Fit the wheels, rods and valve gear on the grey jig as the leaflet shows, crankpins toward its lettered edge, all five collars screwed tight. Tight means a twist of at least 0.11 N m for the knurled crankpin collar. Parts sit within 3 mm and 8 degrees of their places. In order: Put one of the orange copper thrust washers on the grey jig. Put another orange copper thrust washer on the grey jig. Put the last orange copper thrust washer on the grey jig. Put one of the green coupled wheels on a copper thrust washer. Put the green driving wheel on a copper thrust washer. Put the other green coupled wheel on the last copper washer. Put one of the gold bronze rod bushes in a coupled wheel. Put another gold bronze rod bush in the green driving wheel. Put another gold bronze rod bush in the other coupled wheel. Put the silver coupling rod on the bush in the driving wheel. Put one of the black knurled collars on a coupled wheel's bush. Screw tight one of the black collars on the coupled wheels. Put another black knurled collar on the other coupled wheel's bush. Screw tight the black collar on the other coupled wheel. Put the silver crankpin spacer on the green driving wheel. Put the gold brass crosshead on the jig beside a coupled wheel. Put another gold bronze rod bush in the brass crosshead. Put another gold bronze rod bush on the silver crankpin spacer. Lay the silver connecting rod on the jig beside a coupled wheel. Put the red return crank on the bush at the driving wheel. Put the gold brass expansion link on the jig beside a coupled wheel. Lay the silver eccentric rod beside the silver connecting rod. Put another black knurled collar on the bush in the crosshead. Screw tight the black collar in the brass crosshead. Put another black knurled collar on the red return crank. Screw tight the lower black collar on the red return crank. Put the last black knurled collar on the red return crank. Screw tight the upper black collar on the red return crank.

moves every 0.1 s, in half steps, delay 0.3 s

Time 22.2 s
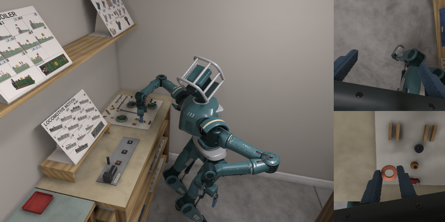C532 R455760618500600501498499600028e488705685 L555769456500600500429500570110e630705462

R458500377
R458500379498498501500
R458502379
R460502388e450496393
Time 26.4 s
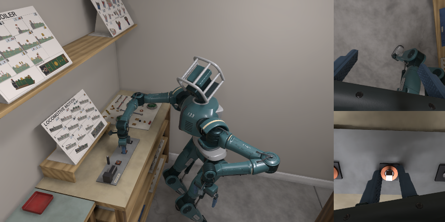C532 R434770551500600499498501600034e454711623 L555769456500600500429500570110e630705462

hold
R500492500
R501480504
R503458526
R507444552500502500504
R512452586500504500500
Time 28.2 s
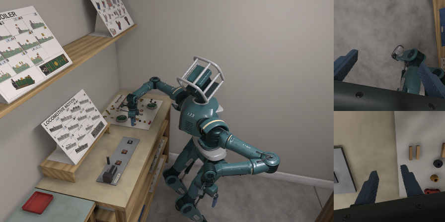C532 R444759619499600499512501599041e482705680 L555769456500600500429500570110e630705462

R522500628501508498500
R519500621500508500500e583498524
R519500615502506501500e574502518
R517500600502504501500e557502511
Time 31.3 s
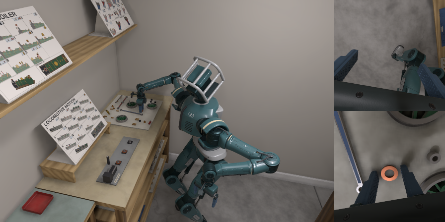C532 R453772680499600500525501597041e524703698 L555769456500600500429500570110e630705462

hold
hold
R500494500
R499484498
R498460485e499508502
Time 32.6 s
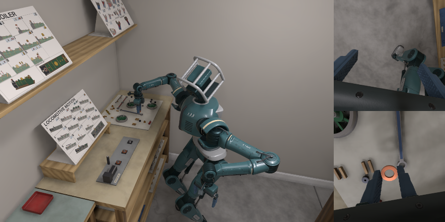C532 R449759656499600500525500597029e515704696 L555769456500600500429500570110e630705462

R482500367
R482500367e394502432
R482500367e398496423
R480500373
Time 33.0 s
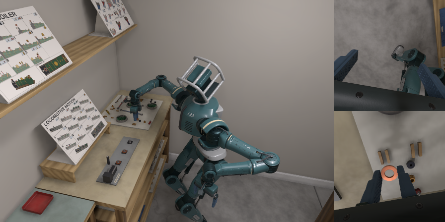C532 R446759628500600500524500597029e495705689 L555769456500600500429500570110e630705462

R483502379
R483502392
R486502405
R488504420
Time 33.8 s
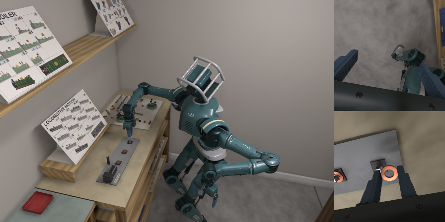C532 R440760580500600499524501597029e461706652 L555769456500600500429500570110e630705462

R501510498
hold
hold
hold
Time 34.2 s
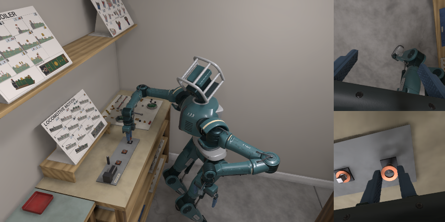C532 R440763576500600499524501597029e460708649 L555769456500600500429500571110e630705462

R500502500
R500504500499500502500
R502508501
R502510501
R500510500
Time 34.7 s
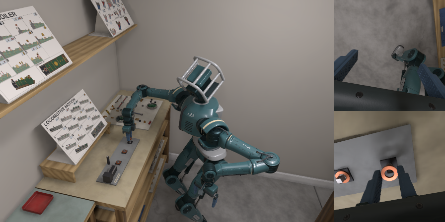C532 R440764576500600499524501597029e460708649 L555769456500600500429500570110e630705462

R500510500
R500510500
R500510500
R500512500
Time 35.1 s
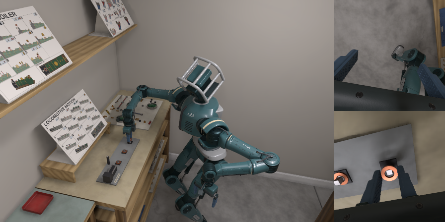C532 R440766577499600499524501597029e460709649 L555769456500600500429500570110e630705462

R500512500
R500510500
R500510500
R500510500
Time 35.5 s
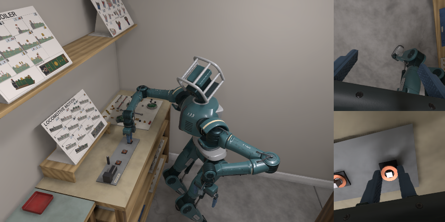C532 R440769577499600499524501597029e460710649 L555769456500600500429500570110e630705462

R500510500
R500508500
hold
hold
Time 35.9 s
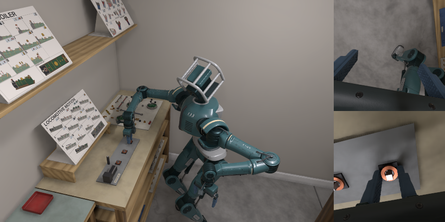C532 R440770577499600499524501597029e460711649 L555769456500600500429500570110e630705462

R500500500
hold
hold
hold
R500500500500500500515
R500500500500500500508
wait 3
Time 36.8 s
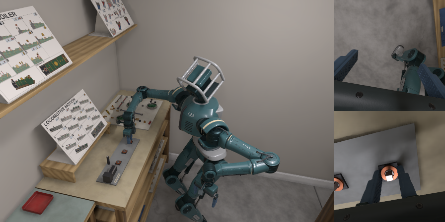C532 R440771577499600499524501597037e460711649 L555769456500600500429500570110e630705462

hold
R500488500
R499474504
R498452524500506500500
R497440551500514500540
R493452587500526500540
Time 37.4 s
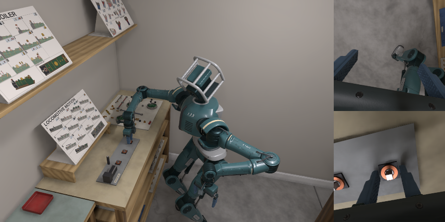C532 R440768577499600499524501597037e460710650 L555769456500600500429500570110e630705462

R488474613501534498540
R483492626501542498540
R474498628502548501540
R465500623502550501536
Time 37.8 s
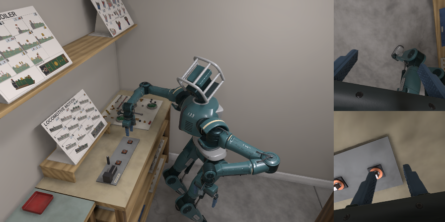C532 R439759593499600499540502592059e467706663 L555769456500600500429500571110e630705462

R453500620502550499500
R450500611501546498500
R447500604502544501500
R450502592502536501500
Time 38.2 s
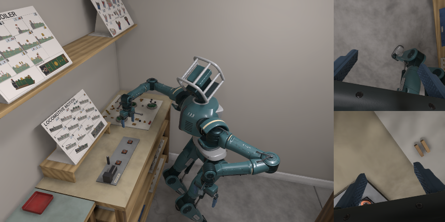C532 R431758619499600499569501572095e479706677 L555769456500600500429500570110e630705462

R454502581502526501500e504492507
R461504568502518501500
R469506556501514502500
R479514538500510500500
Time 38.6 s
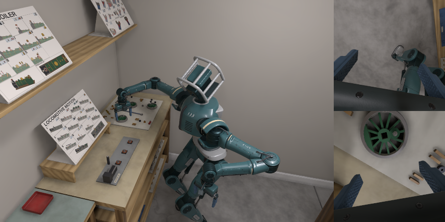C532 R420759639500600500586500552104e482705680 L555769456500600500429500570110e630705462

R486518521
R494516509
R498512501
R500506500
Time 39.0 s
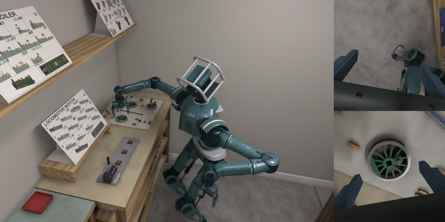C532 R415761647500600500589500545104e482705680 L555769456500600500429500570110e630705462

hold
hold
R502518501499508502500
R504536501499514502500
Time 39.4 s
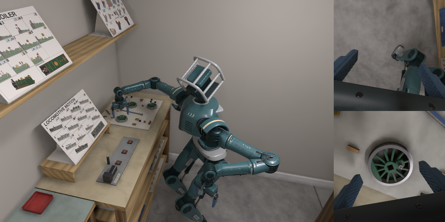C532 R415763647500600500589500545104e482706680 L555769456500600500429500570110e630705462

R503542503499512502500
R501530502500504500500
R500516500
R501506498
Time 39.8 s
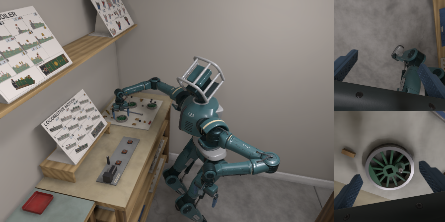C532 R415768648499600500592501539104e483707681 L555769456500600500429500570110e630705462

hold
R500500500500500500472
hold
hold
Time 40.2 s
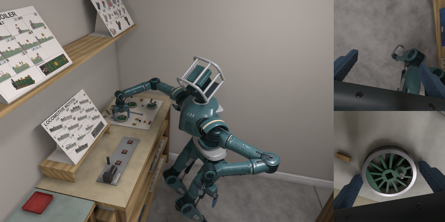C532 R415771648499600500592501539104e482708680 L555769456500600500429500570110e630705462

hold
hold
hold
hold
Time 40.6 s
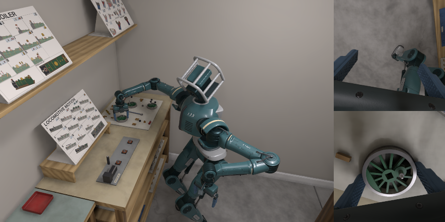C532 R415771648499600500592501539090e482708680 L555769456500600500429500570110e630705462

hold
R500494500
R501484498
R504458485499502502500
R512438464499506502500
R525442430500512500500
R536460398500516500500
R542482381500518500500
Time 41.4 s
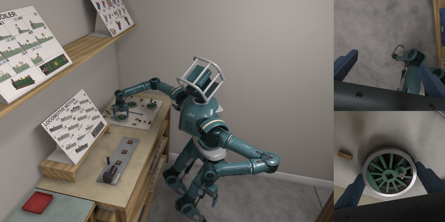C532 R416765646498600499593502538090e483706681 L555769456500600500429500570110e630705462

R545492378500522500500e465496470
R544498375499524498500e456498457
R539498376498526499500e450498447
R536500373500528500500e445502436
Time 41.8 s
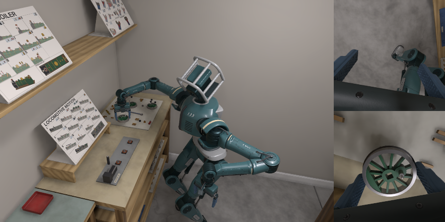C532 R424759625498600500596502526090e477706676 L555769456500600500429500570110e630705462

R530498373500530500500e444504425
R524496370500530500500e442500414
R518496372500530500500
R508498370500530500500
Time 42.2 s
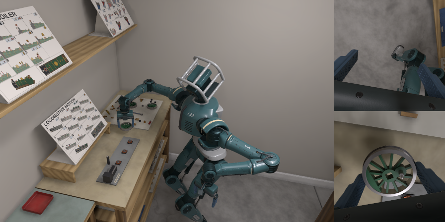C532 R432759599499600500600501507090e466706662 L555769456500600500429500570110e630705462

R500498369498530499500
R490500369498528501500
R482498373499526502500
R476498380499522502500
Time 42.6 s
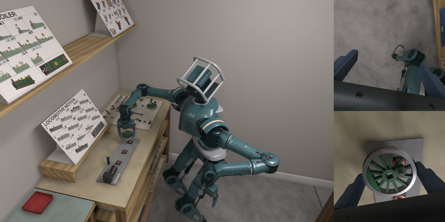C532 R436759575500600501599500488090e459706646 L555769456500600500429500571110e630706462

R472498389499520502500
R473498402498516501500
R477500415498512501500
R481502431499508502500
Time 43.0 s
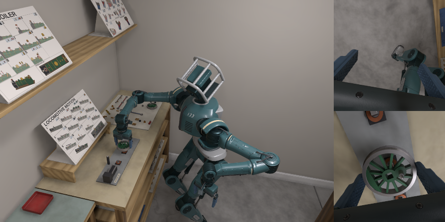C532 R433759549500600500595500470090e454707620 L555769456500600500429500570110e630706462

R483506446
R488514466500502500500
R493518486
R495514497
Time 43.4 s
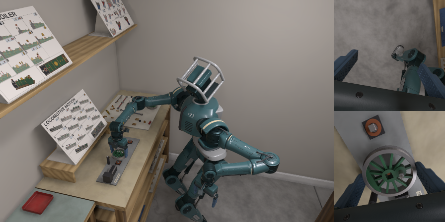C532 R429759530500600500592500461090e457707600 L555769456500600500429500570110e630706462

hold
R500500500
hold
hold
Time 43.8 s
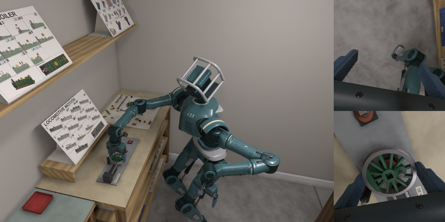C532 R428763525500600500592500460090e459708593 L555769456500600500429500571110e630706462

R499498502
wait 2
R500498500
R500500500498502501500
R502504501498504501500
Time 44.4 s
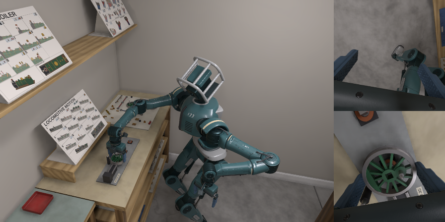C532 R428763525500600500592500460090e459708594 L555769456500600500429500570110e630706462

R502506501
R502508501
R500508500
R500508500
R500508500
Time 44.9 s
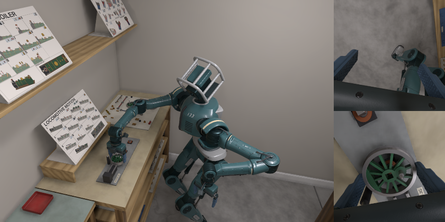C532 R428765525500600499591500458090e459709595 L555769456500600500429500570110e630706462

R500510500
R500508500
R500506500
R500508500
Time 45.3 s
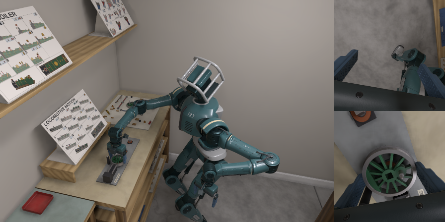C532 R428766526500600499591500458090e459710594 L555769456500600500429500570110e630706462

R500506500
R500502500
hold
hold
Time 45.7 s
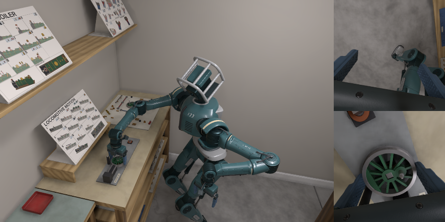C532 R428769526500600499591500458090e459711594 L555769456500600500429500570110e630706462

R500498500
hold
hold
hold
R500500500500500500514
R500500500500500500507
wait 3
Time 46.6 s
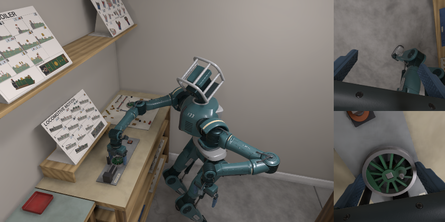C532 R428769526500600499591500458098e459711594 L555769456500600500429500570110e630706462

hold
R500484500
R500466506500502500500
R500452539500508500500
R502452577500516500507
R502468610500524500500
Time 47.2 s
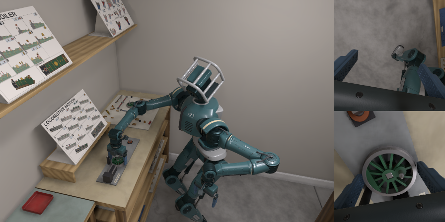C532 R428767525500600499591500458097e458710595 L555769456500600500429500570110e630706462

R503486627501532498500
R503498637501540498500
R505500636501544498500
R505502636501548498500
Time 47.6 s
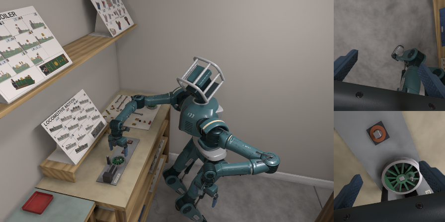C532 R428759539499600499586500449104e455707610 L555769456500600500429500571110e630706462

R505502636502552499500
R503500635502554499500
R503500635501556498500
R504500640501560498500
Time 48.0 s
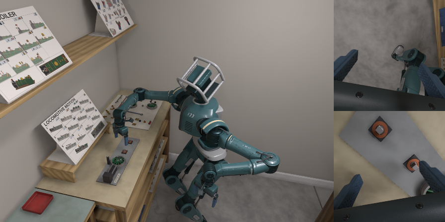C532 R428758571499600498563499422104e458707644 L555769456500600500429500570110e630706462

R505500638502562499500
R505500636502564499500
R505500636500564500500
R504500633500562500500
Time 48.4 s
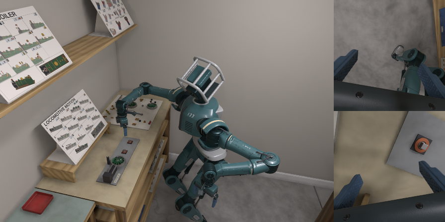C532 R428758596499600499532499405104e466707661 L555769456500600500429500570110e630706462

R503500635502560501500
R504500633502558499500
R503500635501558498500
R504500633500556500500
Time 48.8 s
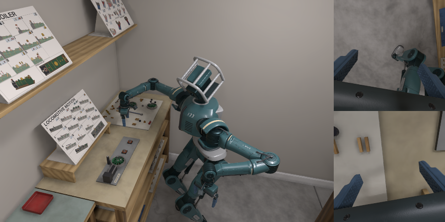C532 R429758624499600499486499401104e481707679 L555769456500600500429500570110e630706462

R503500635502554501500
R502500631502550501500
R502500631502546501500
R504500625500540500500
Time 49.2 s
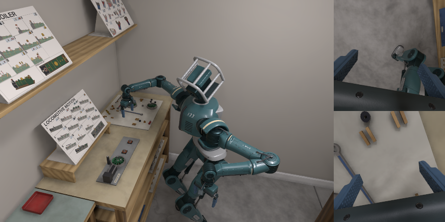C532 R429758652499600499446499416104e495705689 L555769456500600500429500570110e630706462

R505500613500532500500
R503500598502524501500
R502502585502518501500
R500506568502512501500
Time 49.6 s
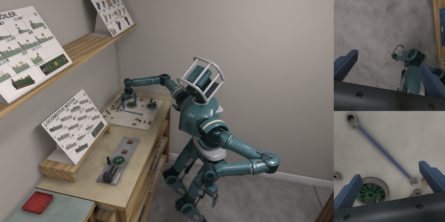C532 R429758680499600499421499438104e503704693 L555769456500600500429500570110e630706462

R500512554502510501500
R500516529
R501518511
R499512502
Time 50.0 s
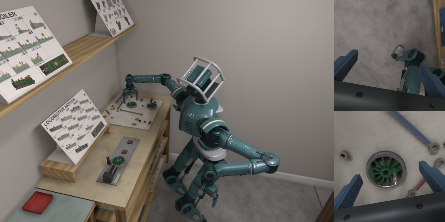C532 R429759698499600499413499450104e504704693 L555769456500600500429500570110e630706462

R500506500
hold
R500502500
hold
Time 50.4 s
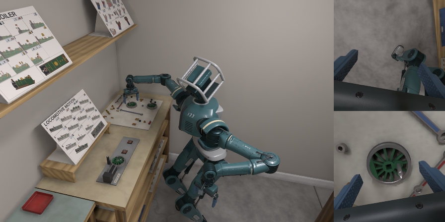C532 R429762702499600500412499452104e504704693 L555769456500600500429500570110e630706462

hold
hold
R502512499
R504524499498502499500
R504530499
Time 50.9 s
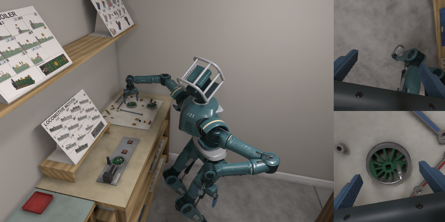C532 R429763702499600500412499452104e504704693 L555769456500600500429500570110e630706462

R502530501
R500524500
R500518500
R500510500
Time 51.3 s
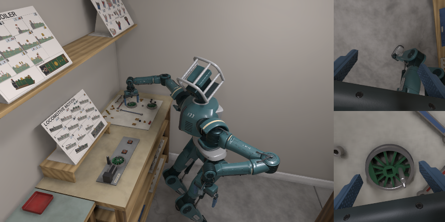C532 R429768702499600499412499453104e504704693 L555769456500600500429500571110e630706462

hold
hold
R500500500500500500472
hold
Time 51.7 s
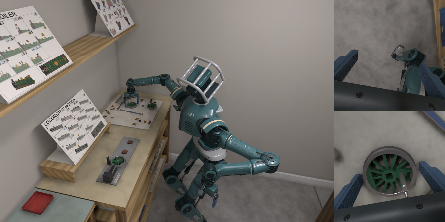C532 R429771702499600499412499453104e503705693 L555769456500600500429500570110e630706462

hold
hold
hold
hold
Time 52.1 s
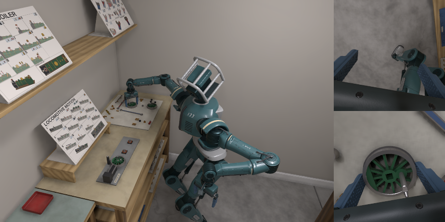C532 R429771702499600499412499453091e503705693 L555769456500600500429500570110e630706462

R500494500
R501484498500498500500
R500458485500492500500
R500438463500486500500
R500440423500474500500
R498460390500464500500
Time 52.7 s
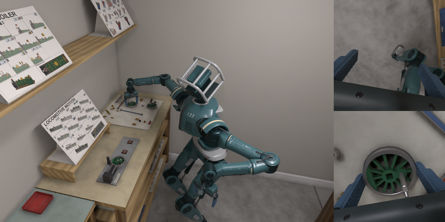C532 R429769701499600499412499452090e504704693 L555769456500600500429500570110e630706462

R499480371498454499500
R502494368498448499500
R503500366498440499500
R502500368501436498500
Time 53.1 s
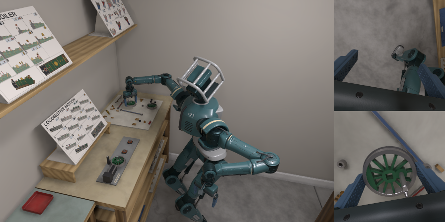C532 R430759684499600500424499435090e505704693 L555769456500600500429500570110e630706462

R501498366501432498500
R501498372498432499500
R502498376498432499500e442510470
R502498378500432500500e436508460
